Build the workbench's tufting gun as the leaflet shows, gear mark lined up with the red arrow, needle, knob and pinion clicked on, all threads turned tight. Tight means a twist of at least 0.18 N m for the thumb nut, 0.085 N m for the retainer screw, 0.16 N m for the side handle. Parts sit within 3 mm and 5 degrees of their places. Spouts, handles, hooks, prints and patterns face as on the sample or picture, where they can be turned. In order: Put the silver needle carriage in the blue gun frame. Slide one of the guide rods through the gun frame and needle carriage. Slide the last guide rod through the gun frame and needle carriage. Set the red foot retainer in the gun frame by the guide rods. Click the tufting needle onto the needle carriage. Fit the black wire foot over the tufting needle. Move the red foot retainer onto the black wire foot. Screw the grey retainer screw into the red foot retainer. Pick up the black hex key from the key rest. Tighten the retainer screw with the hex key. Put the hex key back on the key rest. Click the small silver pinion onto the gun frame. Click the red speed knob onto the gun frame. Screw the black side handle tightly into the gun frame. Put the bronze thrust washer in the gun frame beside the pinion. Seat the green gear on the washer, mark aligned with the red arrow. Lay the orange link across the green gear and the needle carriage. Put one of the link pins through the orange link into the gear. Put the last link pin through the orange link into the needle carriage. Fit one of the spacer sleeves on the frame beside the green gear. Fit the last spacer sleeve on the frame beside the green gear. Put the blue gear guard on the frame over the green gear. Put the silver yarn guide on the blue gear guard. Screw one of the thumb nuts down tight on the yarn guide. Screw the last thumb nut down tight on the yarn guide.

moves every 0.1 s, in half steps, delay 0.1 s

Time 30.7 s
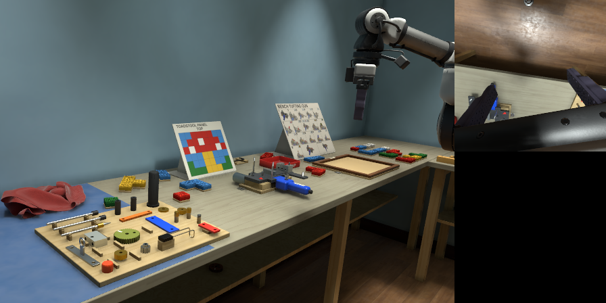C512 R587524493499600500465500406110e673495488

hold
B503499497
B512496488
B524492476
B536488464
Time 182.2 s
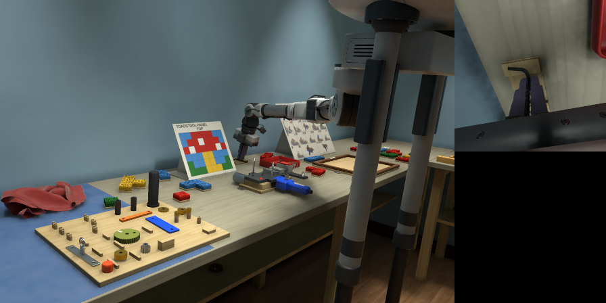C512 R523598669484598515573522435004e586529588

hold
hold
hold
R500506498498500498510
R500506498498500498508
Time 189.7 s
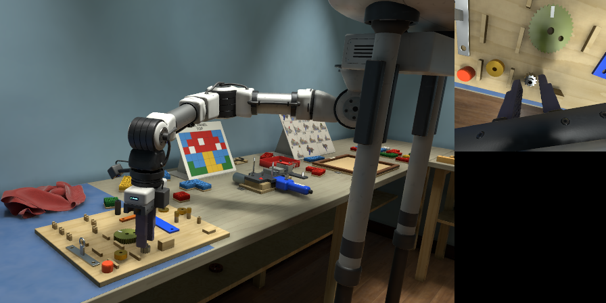C512 R464594436500600501522500598026e499522519

hold
R500500500
R500500500500500500474
hold
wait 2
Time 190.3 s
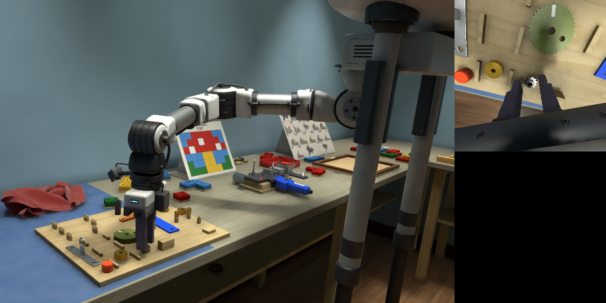C512 R464595436500600501522500598026e499522519

hold
hold
hold
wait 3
R500478500
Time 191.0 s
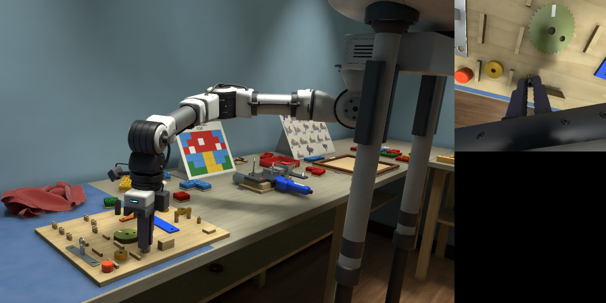C512 R464595436500600501522500598011e499522519

R502454502
R506430510
R511422523
R520432547500498500500e514470550
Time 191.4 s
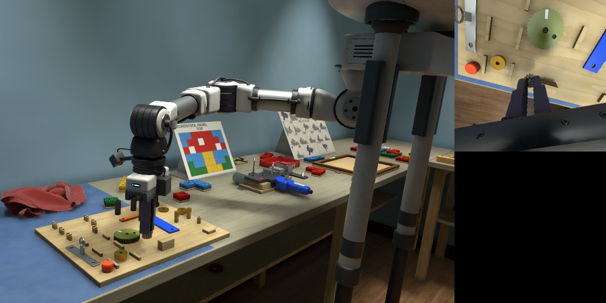C512 R465585437499600500522500598011e499518520

R532452570
R542474591500496500500
R546486600
R548492607500496498500
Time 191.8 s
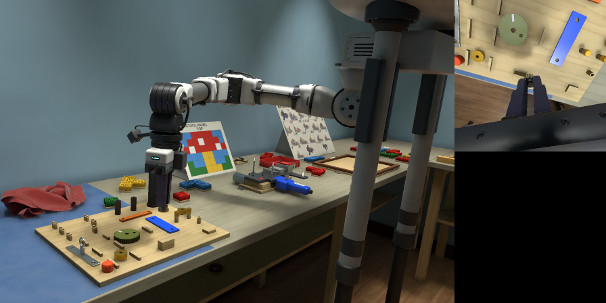C512 R472576452499600500520500598011e504513534

R548494607500496498500
R548494607500496498500
R548494607502496498500
R548494609502496498500
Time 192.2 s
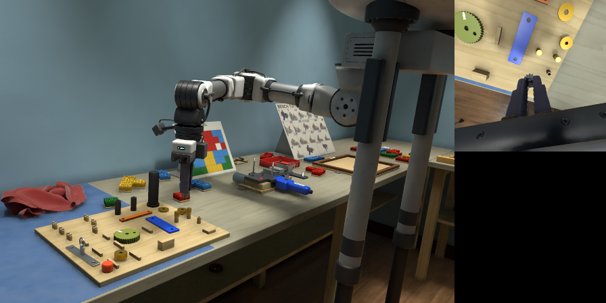C512 R482575474499600500517500598011e516511555

R548492607500496500500e592498585
R548492607500496500500e599502581
R548492607500496498500e605502574
R548492607500496498500
